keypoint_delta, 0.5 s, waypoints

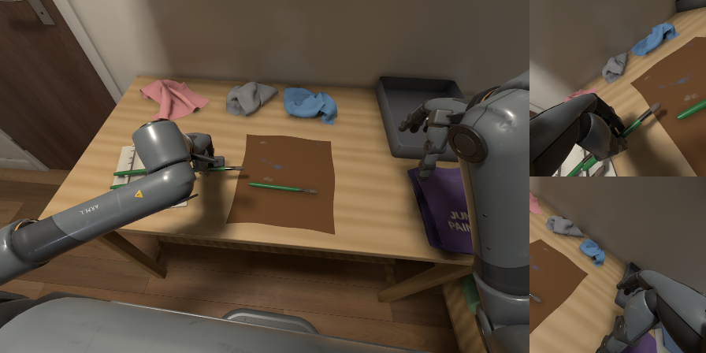R 285 342 304, 0 100 0, 14 0 99, 96, tips 17 -13 122, 29 106 123, 6 107 125, -18 107 121. L -147 489 370, 0 100 0, -3 0 -100, 8, tips 16 -33 124, 24 -58 124, 6 -57 125, -13 -55 121. Base. Head 8 55. Camera 550, 0 82 57, 100 0 0

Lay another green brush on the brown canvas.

L649506440500501509505501492t500492498i500504499m500501499r500501500 B500500500
